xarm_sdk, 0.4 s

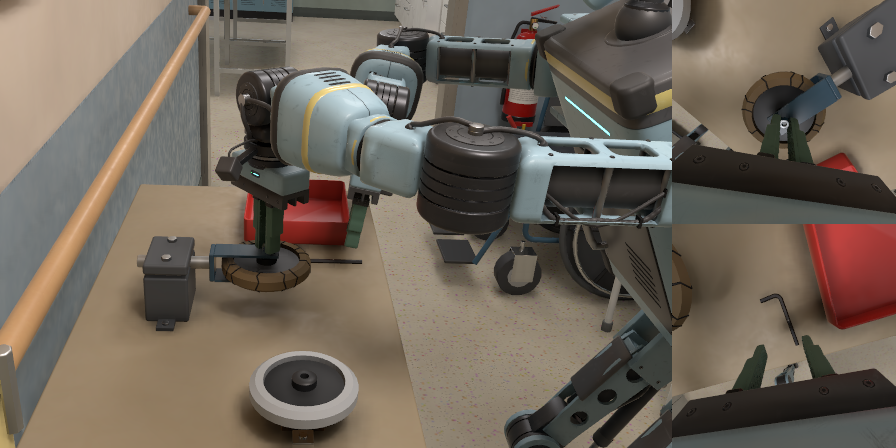R 470 -77 62, 15 4 -99, -13 -99 -6, 50. L 603 51 107, 1 0 -100, 65 -76 0, 12. Base. Camera 588 984 580, -8 -90 -43, -100 6 6
right.set_servo_cartesian([469.6, -76.8, 62.4, -176.4, -8.1, -7.7])
right.set_gripper_position(383)
left.set_servo_cartesian([602.7, 51.0, 107.2, 179.9, -0.4, 40.3])
left.set_gripper_position(90)
base.move(0.0, 0.0, 0.0)

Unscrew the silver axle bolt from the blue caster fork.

right.set_servo_cartesian([473.0, -60.3, 65.6, -165.9, -18.0, -20.3])
left.set_servo_cartesian([603.5, 51.7, 106.2, 179.5, -0.3, 92.3])
left.set_gripper_position(0)
